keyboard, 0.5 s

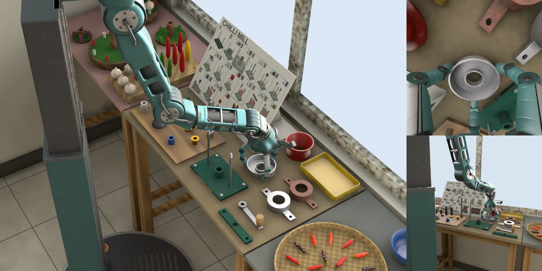R 192 1567 1544, 0 100 0, -76 0 -65, 88, tips 0 -53 152, 45 26 152, -45 26 152. Base. Camera 1590, 0 68 73, 100 0 0

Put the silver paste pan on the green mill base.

> a13 r84 s3 x15 index 1 0 1
